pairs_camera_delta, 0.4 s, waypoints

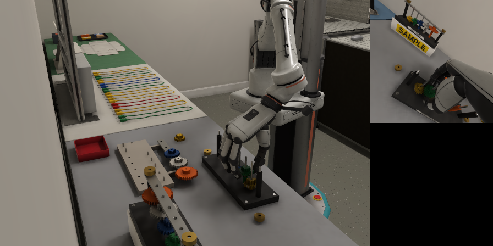R 182 137 1131, 1 92 39, -93 15 -32, 40, tips 21 36 176, 30 98 178, 5 98 177, -17 93 173, -40 95 155. Base. Camera 1452, -3 -92 -40

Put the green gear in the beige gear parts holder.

position x=-6 y=-73 z=-29 rotation rx=+0.1 ry=+0.0 rz=+0.0 grip=-15 thumb thumb_x=+1 thumb_y=+7 thumb_z=-1 index index_x=+0 index_y=-6 index_z=-1 middle middle_x=+0 middle_y=-1 middle_z=+0 ring ring_x=+0 ring_y=+1 ring_z=+0 little little_x=+0 little_y=+0 little_z=+0 | base forward=+0 left=+0 turn_left=+0.0
